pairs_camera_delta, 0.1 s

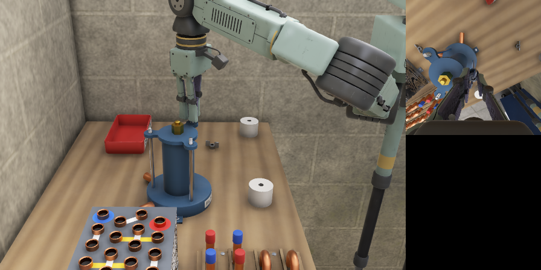R -25 -55 933, 0 89 45, 54 -38 75, 15. Base. Camera 568, 0 -89 -45

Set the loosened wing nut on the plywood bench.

position x=+0 y=-9 z=-5 rotation rx=+0.0 ry=+0.1 rz=+0.1 grip=-15 | base forward=+0 left=+0 turn_left=+0.0
